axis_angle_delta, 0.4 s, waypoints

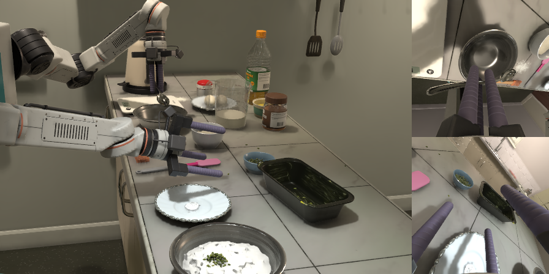R 691 218 100, 62 74 -28, 17 21 96, 103. L 308 550 116, 18 -19 -97, 96 -19 22, 16. Camera 1198 -783 578, -44 82 -36, 88 48 4

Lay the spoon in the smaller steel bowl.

right position: 0.0 0.0 0.0; rotation: 0.86 -0.47 -0.20 0.1
left position: 0.0 0.0 -1.1; rotation: 0.96 0.20 -0.20 0.1; gripper: 1.2
